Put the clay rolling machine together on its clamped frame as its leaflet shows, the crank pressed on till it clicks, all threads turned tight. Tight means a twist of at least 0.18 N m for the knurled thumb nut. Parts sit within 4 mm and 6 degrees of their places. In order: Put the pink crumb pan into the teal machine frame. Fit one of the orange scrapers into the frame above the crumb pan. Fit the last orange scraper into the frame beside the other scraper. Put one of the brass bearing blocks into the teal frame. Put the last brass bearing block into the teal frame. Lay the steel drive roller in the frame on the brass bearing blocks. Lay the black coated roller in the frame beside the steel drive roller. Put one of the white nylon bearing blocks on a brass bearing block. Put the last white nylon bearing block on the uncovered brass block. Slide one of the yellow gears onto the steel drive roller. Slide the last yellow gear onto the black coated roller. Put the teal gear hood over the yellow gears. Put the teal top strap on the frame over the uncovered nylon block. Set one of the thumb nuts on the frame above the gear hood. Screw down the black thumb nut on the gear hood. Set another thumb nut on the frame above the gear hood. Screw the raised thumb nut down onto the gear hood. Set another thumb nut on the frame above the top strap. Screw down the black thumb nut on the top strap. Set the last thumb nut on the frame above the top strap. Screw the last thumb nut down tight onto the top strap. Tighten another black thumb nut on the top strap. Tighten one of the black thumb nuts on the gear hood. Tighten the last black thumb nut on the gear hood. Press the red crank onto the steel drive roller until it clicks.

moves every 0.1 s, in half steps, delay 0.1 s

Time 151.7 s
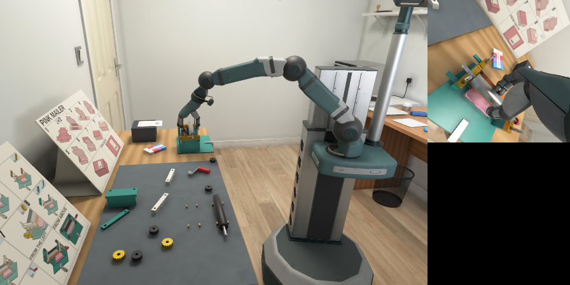C523 R475608550517596520403520487039t515520624i524574625m506573625e580537532

R494448493
R497438496
R499428497
R501424498
R500446500
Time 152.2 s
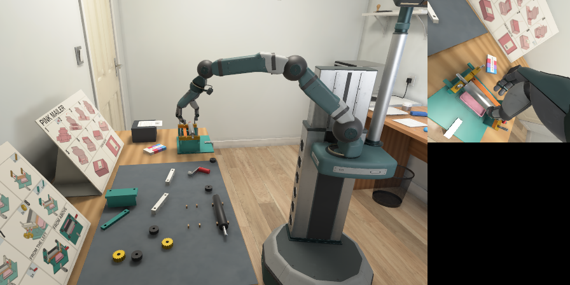C523 R474592549516597520403519486039t515520624i524574626m506573625e581536531

R500476500
R500494500
R500496500
hold
hold
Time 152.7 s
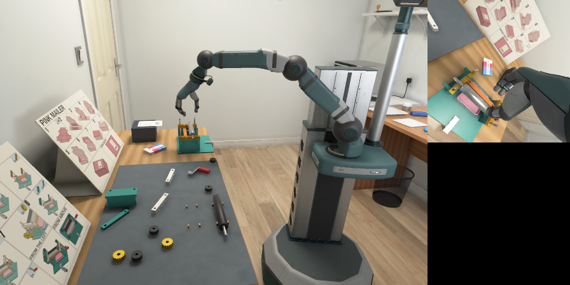C523 R474587549517596520403520486039t515520624i524574626m506573625e580536531

hold
B504500504
B514500515
B529501532
R499500493 B543502548
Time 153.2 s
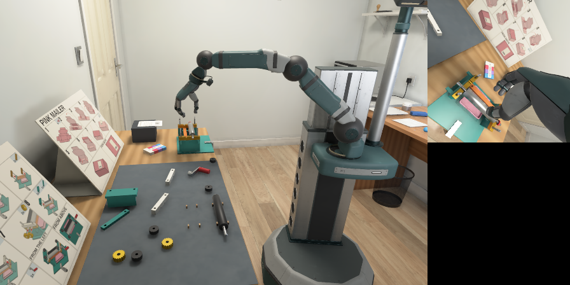C523 R474587536516597521404520482039t515520624i524574626m506573625e580536522

R499500493502498501500 B553503559
B558503564
B559504565
B556503561
R502498501 B548502552
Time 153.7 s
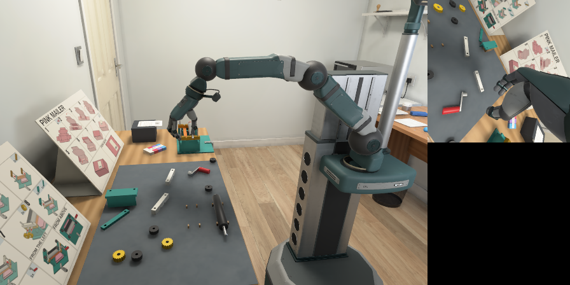C523 R478587467510596525411519459039t515520624i524574626m506573625e586536479

B536502538
B521501524
R498500504
R497500505
hold
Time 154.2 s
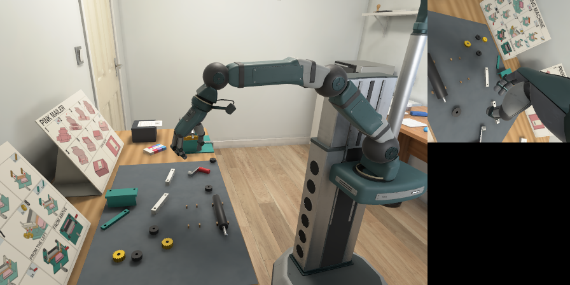C523 R484587445508596525414519453039t515520624i524574626m506573625e590536464

hold
R501500498
hold
hold
hold
R512500475492510503500t500497500i500503500m500504500
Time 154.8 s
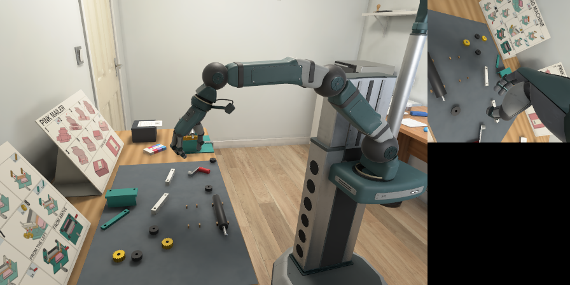C523 R483587445508596525414519453039t515520624i524574626m506573625e589536465

R524500449484520506500
R533500438480524506500
R535506444478524505500
R537530449478522505500
R539554454480520504500
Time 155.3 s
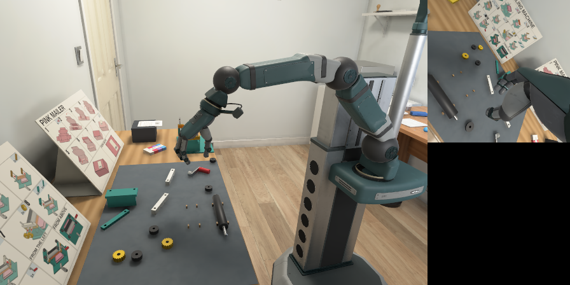C523 R489588434507599511407510465045t515517624i524577626m506577625e597529463

R540572461483516503500
R541576464483516503500
R549566461479518503500
R555552464479518503500
R540530475484512501500
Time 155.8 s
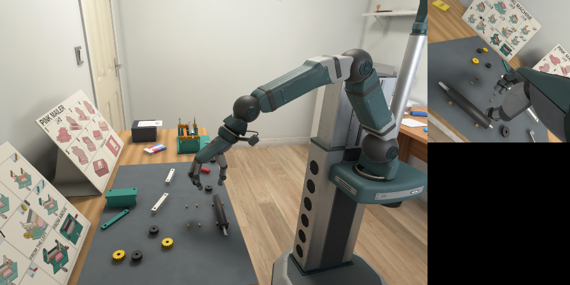C523 R500605422504600492402502480045t515517624i524577626m506577625e606524462

R518512489
R504504495498502499500
R502502496
hold
hold
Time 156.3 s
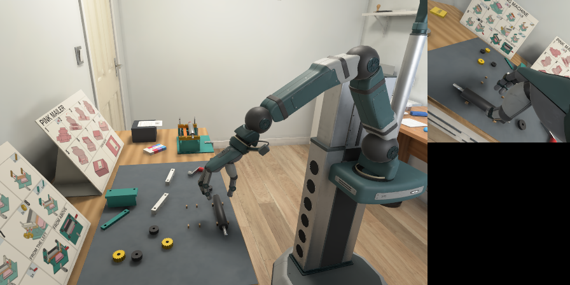C523 R506609419502599484401500486045t515517624i524577626m506577625e609522461

hold
R501524494498500499500
R501546489
R501548489
R502534496
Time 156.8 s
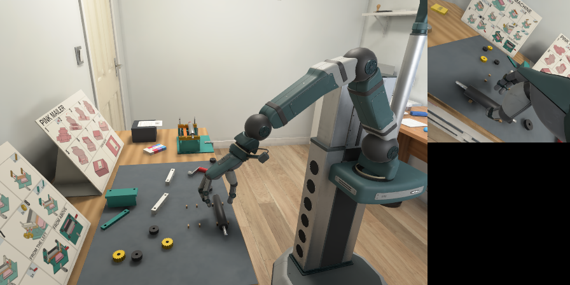C523 R506616417503599484401500486045t515517624i524577626m506577625e606524460

R503530499
R500526500
R500516500
hold
hold
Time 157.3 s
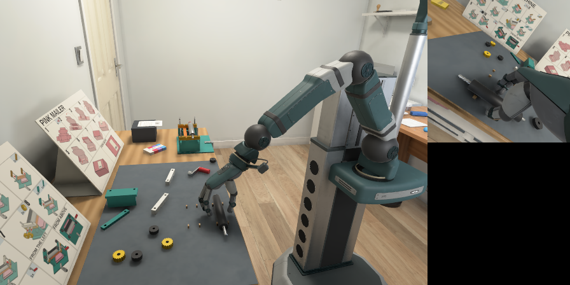C523 R506621417502599484401500486045t515517624i524577626m506577625e604525459

Rt501507500i500493500m500494500
Rt501513500i500487500m500488500
Ri500487500m500488500
Rt500511500i500489500m500488500
Rt500503500i500496500m500495500
Rt500506498i499496498m500498498
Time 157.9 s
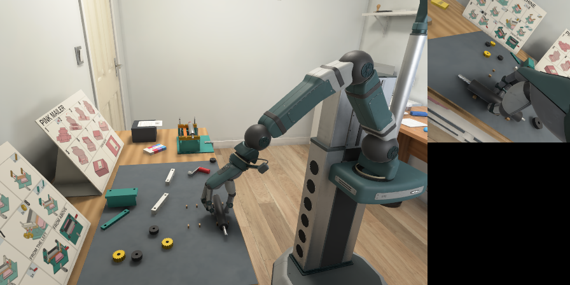C523 R506621417502599484401500486023t515527625i525565626m506565626e604525459

Rt502521493i498490496m500492496
Rt504534485i497483493m499486492
Rt504537483i497481493m499484492
Ri497480493m499483493
Rm499483493
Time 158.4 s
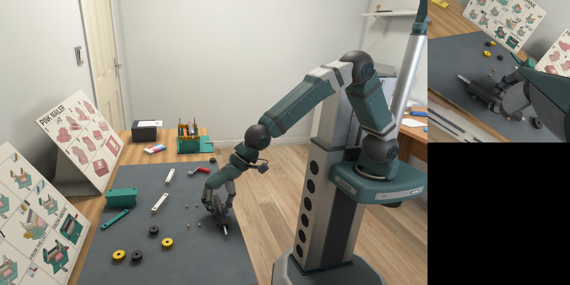C523 R506621417502599484401500486019t515530624i524563625m506564624e604525459

hold
hold
R498474499
R498448499
R500432500
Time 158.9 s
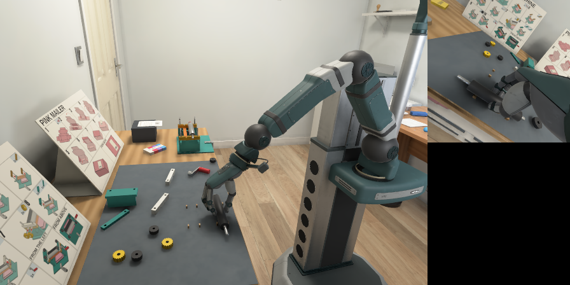C523 R506620417503599484401500486019t515530624i525563626m506564625e605525459

R502430501
R500422500
R500414500
R500406500t506534485
R500410500
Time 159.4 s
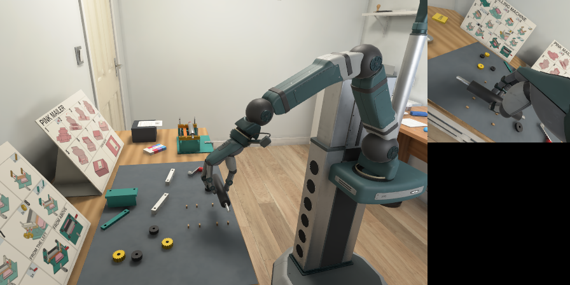C523 R506598417502599484401500486019t515530624i525563625m506564625e613520462

R500438500
R500472500
R500492500
hold
R500496500
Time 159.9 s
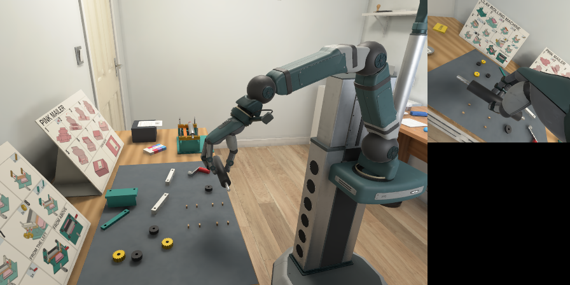C523 R506587417503599484401500486019t515530624i525563626m506564625e614519463

hold
Rt505533486i495482493m499484493
hold
B500500499
Rt505534485i498481493 B499500495
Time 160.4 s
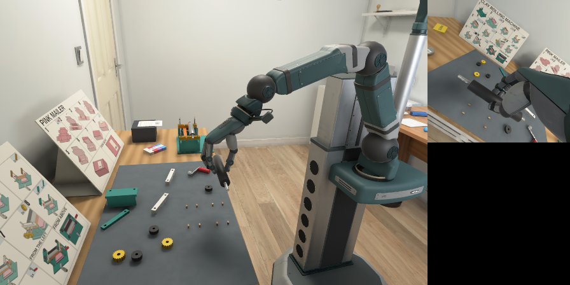C523 R506587417502599484401500486019t516529624i523563626m506564625e614519463

Rt505535484i498480492m499484492 B497500487
B495500477
B492500469
B490500461
R501498503 B488500453
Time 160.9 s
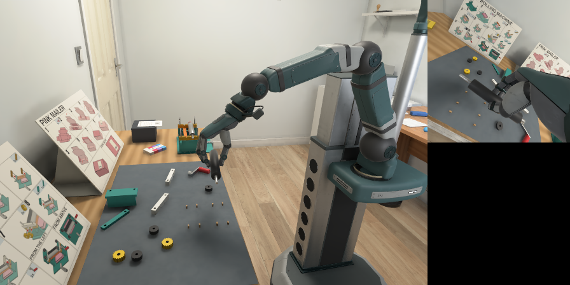C523 R500587431501599484400500495019t516529624i523563626m505563625e611519469

B487501445
R499498502t504536483 B486501438
R499498502 B485501434
B483501429
B482501424
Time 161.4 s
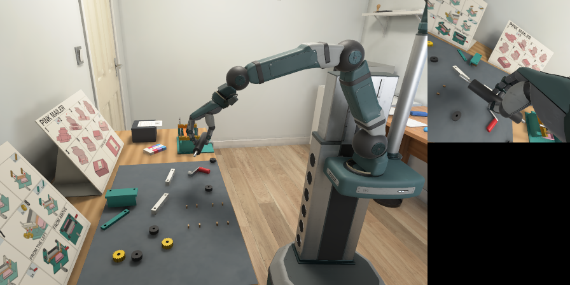C523 R489587469498599484401500515019t516529624i523563626m505563625e607519482

R501498503499502502500 B482501421
B482502419
R502498501500500500500 B482502417
B482502419
B482502422
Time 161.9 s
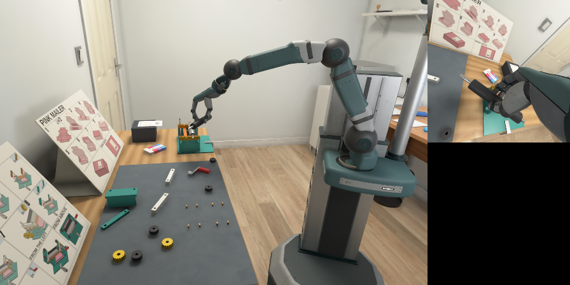C523 R490587532492599485412500547019t516529624i523563626m505563625e605519509

B482502424
Rt503536483 B484502428
R500498500 B485501434
R499498497 B487501439
B488501445
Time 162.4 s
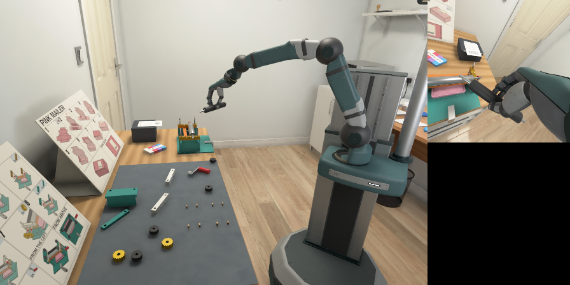C523 R505587581489599488427500568019t515530624i523563626m505563625e610519527

B490501452
B491501461
R501496498 B494501469
B496501478
R499498497 B498501487
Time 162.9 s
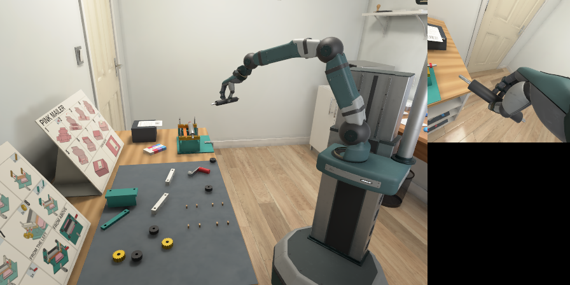C523 R519587604487599489437500578019t515530624i523563626m505563625e614519535

B501501492
B506501487
B512501474
B519500459
R502498501 B525499445
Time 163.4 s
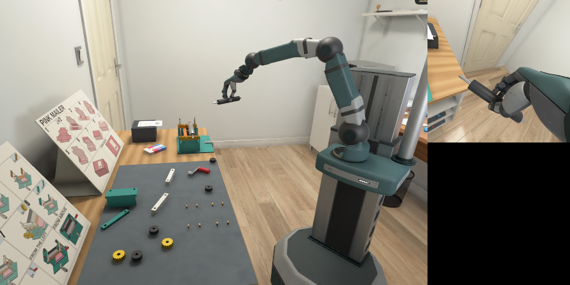C523 R521587608486599490440500580019t515530624i523563626m505563625e614519535

B529499434
R501498503 B533498424
B537497417
B540496412
B542496411
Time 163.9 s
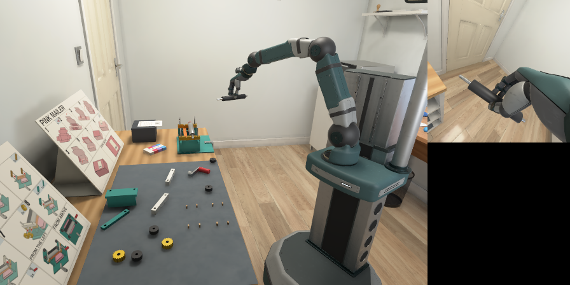C523 R531587626485599494461500592019t515530624i523563626m505563625e603519533

Rt503536483 B542496412
B542495414
B540495417
B537496426
B533496436
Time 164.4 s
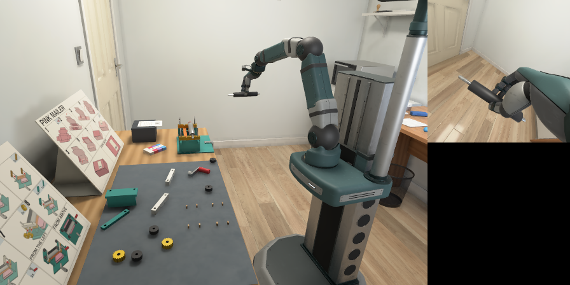C523 R548587643483599498488500599019t515530624i523563625m505564625e593519534

B529497444
B524497455
R500498500 B517498469
R501498498 B511498481
R501498498
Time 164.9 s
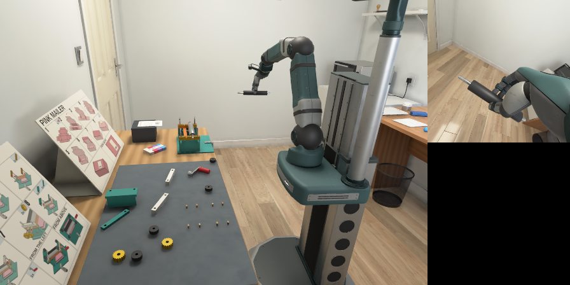C523 R562587653483599501507500600019t514530624i523563625m505564625e586519537

R499498497
hold
R500498500
hold
hold
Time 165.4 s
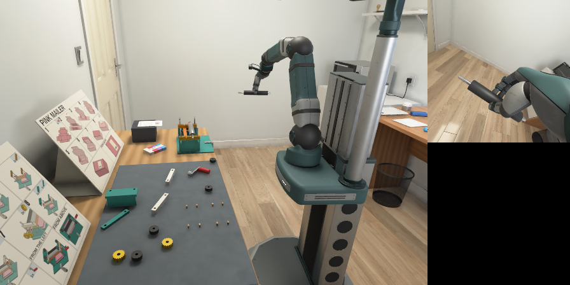C523 R562587653483599501508500600019t514530624i523563625m505564625e585519537

hold
R459498483494488495500 B500500500
R418498468486474491500
R397498461485470489500
R399498461485470489500
R400498460484468488500
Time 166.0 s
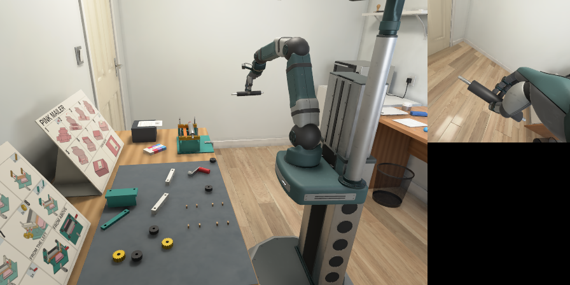C523 R549587647489599492494507600019t514530624i523563625m505564625e581520538

R399498457484468488500
R401500452485468489500
R404498446485468489500
R408498442485468489500
R412500439487468490500
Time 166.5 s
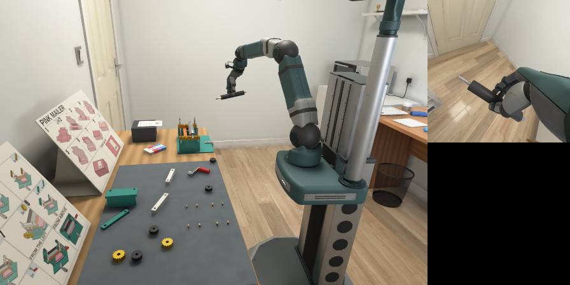C523 R525587635504597477467523591019t514530624i523563625m505564625e572523541

R415500436488468488500
R417498432488468488500
R419500431486470487500
R425500429486470487500
R429500425488468488500
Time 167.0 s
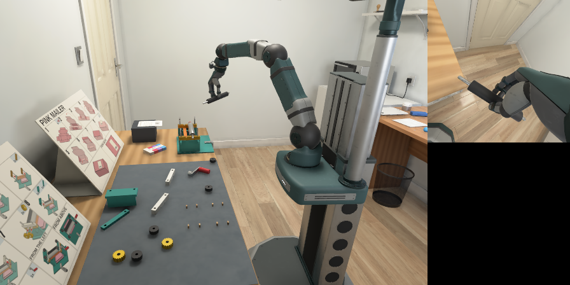C523 R503587618523593470445538575019t514530624i523563625m505564625e561527541

R433498422488468488500
R438498420488468488500
R441500419489468486500
R446500417489468486500
R447500415489468486500
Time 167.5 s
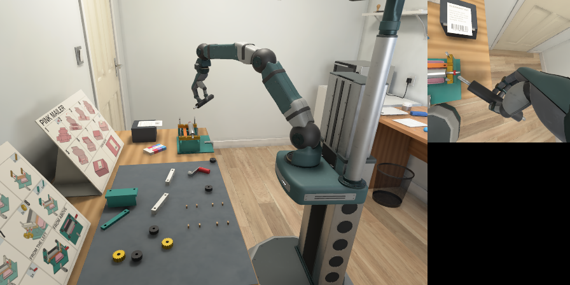C523 R487587598543585470432552551019t514530624i523563625m505564625e550531539

R451502415491468487500
R456500415491468487500
R463500414489468486500
R466500413489468486500
R468502412491470487500
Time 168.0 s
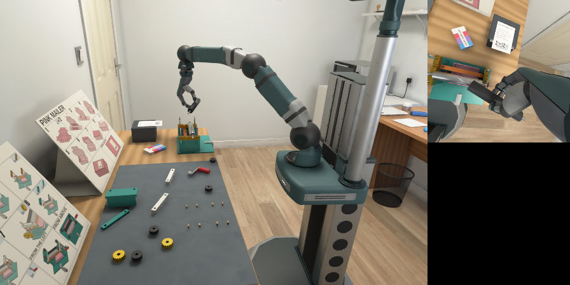C523 R474587573562575479428566521019t514530624i523563625m505564625e538537532

R471500411491470487500
R474506413490468484500
R476514420492470485500
R484534449493480490500
R495552478
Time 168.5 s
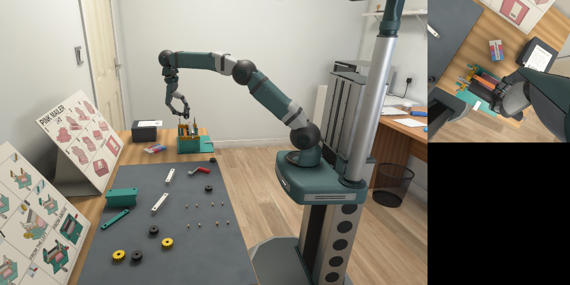C523 R468588552575566492433575497019t514530624i523563625m505564625e530541526

R499564497
R499560502500500500500t505535484i497480492
R501542503
R501518503
R501504503
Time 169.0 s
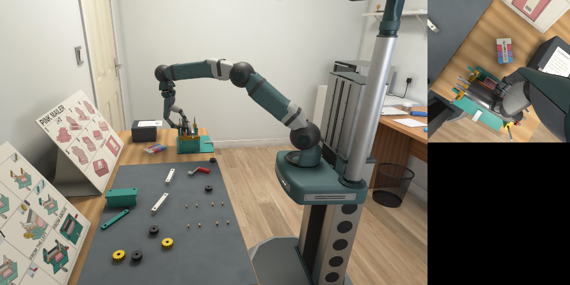C523 R467603549576564494435576494019t514530624i523563625m505564625e529542525

R500500500
R500500500
hold
hold
R498514499498502490500
R498528499495504482500
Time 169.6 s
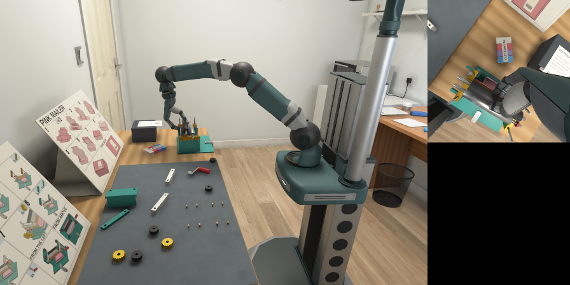C523 R467604549576564493435576494019t514530624i523563625m505564625e529542525

R496532498496504485500
R500520500
hold
hold
R502504501
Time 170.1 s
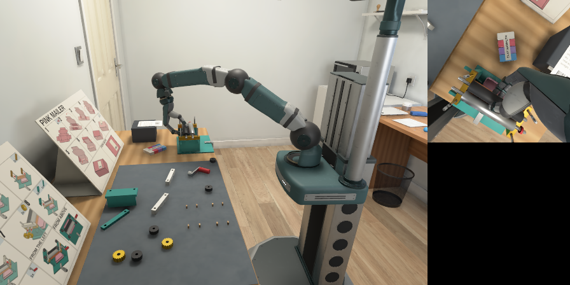C523 R467608549581558490442581493019t514529624i523563625m505563624e524549526

hold
R502504501t504528489i499485495m500489496
Rt501510498i500495499m500496499
Rt500499500i500501500m500501500
Rt500498500i499504500m500504500
Rt500497499i499506500m500506501
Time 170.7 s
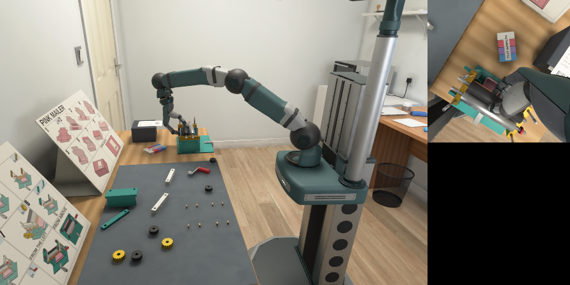C523 R467609549581558490442581493023t514525625i523563625m505562623e524549526

R502502501t501492499i500511500m500514502
Ri501508500m501516503
Rt501496500m501517503
R500498500m501508502
R493480501504500506500t500502501m501497500
